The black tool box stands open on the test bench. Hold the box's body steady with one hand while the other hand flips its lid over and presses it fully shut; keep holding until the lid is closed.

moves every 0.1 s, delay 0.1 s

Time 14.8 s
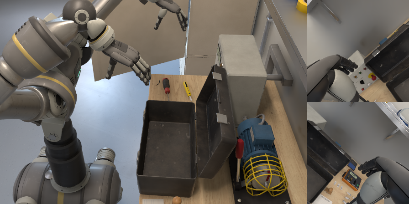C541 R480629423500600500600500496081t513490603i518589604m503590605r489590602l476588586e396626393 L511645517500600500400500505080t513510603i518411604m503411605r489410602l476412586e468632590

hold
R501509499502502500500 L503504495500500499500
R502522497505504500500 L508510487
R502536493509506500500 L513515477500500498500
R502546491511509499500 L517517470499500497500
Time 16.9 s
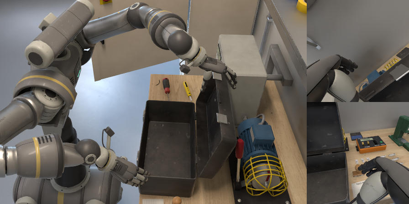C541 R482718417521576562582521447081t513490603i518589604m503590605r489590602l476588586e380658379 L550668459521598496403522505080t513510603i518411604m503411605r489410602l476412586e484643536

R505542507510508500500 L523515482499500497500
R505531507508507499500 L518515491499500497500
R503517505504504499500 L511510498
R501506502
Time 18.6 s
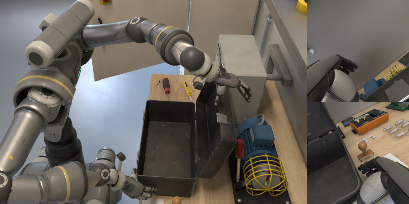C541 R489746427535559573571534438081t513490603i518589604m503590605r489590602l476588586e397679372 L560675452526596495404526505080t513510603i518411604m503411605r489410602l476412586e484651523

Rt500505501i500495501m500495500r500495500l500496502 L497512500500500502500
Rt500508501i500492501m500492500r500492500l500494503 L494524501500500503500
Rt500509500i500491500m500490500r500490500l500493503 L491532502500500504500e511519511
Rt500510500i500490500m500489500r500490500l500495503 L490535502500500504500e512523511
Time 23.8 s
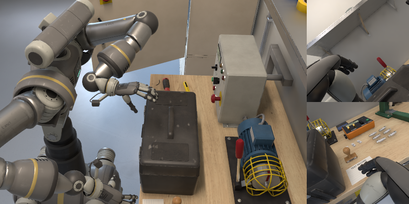C541 R473738413535559573571534438081t512490603i517589604m503590606r490590602l477586587e379659379 L489694468568571483431570518080t512510603i518411604m504411605r490410602l476413586e489653539

hold
hold
hold
hold
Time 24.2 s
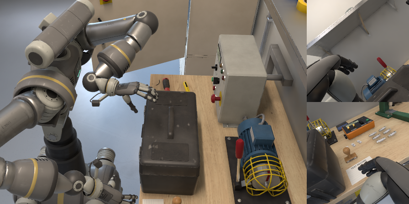C541 R473738413535559573571534438081t512489603i517589604m503590606r490590602l477587586e379659379 L489694468568571483431570518080t512510603i518411604m504411605r490410602l476413586e489653539

hold
hold
hold
hold
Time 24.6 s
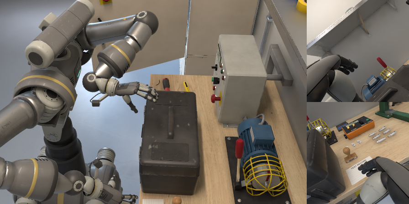C541 R473738413535559573571534438081t512489603i517589604m503590606r490590602l477587586e379659379 L489694468568571483431570518080t512510603i518411604m504411605r490410602l476413586e489653539

done
